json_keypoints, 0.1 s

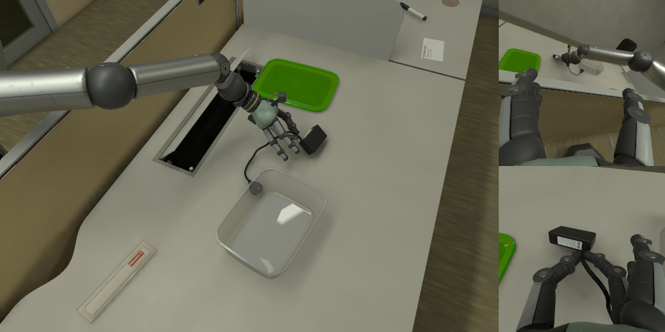R 848 -324 68, 65 -44 -62, -53 -85 6, 1, tips 0 -9 145, 23 79 145, 0 9 148, -23 82 144. L 503 106 376, 44 -85 -29, -78 -52 35, 126, tips 0 76 145, 23 -74 147, 0 -74 147, -23 -74 147. Camera 509 -964 910, 17 55 -81, 94 -33 -3
{"right": {"points": [770.8, -271.1, 142.9, 853.9, -315.4, 67.8, 842.9, -333.2, 69.1], "thumb": [0.0, -9.4, 145.1], "index": [23.0, 79.3, 144.7], "middle": [0.0, 9.3, 147.9], "ring": [-23.0, 82.3, 143.7]}, "left": {"points": [450.2, 208.1, 411.3, 446.2, 68.0, 402.1, 559.6, 144.4, 350.6], "thumb": [0.0, 75.8, 144.9], "index": [23.0, -74.1, 146.5], "middle": [0.0, -74.1, 146.5], "ring": [-23.0, -74.1, 146.5]}}

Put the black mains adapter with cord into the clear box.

{"right": {"points": [767.7, -269.7, 173.7, 850.6, -314.6, 98.8, 840.1, -331.5, 100.1], "thumb": [0.0, 3.6, 139.1], "index": [23.0, 77.8, 145.5], "middle": [0.0, -13.7, 136.9], "ring": [-23.0, 82.0, 143.9]}, "left": {"points": [450.0, 208.3, 411.3, 446.2, 68.2, 402.0, 559.6, 144.7, 350.7]}}
